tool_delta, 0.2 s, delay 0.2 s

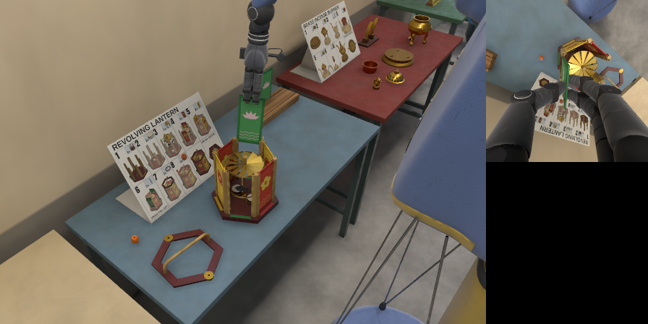R 28 695 1127, -8 99 -9, -14 -10 -99, 0, tips 0 -12 176, 15 9 177, -15 9 178. Base. Camera 1078, 0 65 76, 100 0 0

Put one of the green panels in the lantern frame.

R493497537499506499500t500507497i500495498m500494497 B500500500
